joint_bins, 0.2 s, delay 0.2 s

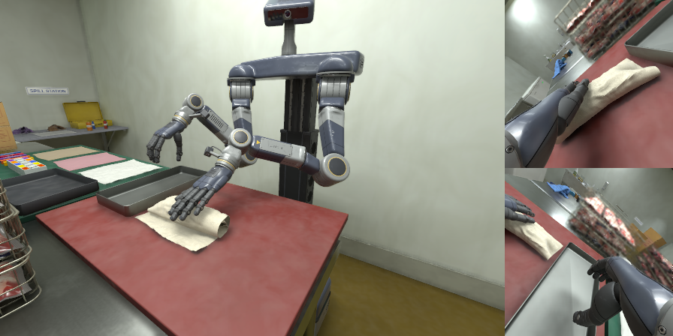R joints -35 31 51 120 -7 -94 -26, 491 -230 990, 18 0 -98, 98 2 18, 76, tips 15 1 124, 21 92 125, 4 92 125, -13 92 121, -28 94 107. L joints 15 39 -63 88 -4 -75 51, 576 37 890, 21 4 -98, -98 1 -21, 29, tips 55 -104 74, 27 -143 97, 4 -153 102, -18 -144 98, -40 -123 85. Torso joints 595. Base. Camera 950 473 1206, -77 -56 -31, -58 81 0

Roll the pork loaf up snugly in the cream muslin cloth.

128 128 128 128 128 128 128 200 128 128 128 128 128 128 128 128 128 128 128 128 128 128 128 128 127 128 126 127 130 128 78 128 128 128 128 128 128 128 128 128 128 128 128 128 128 128 128 128 128 128
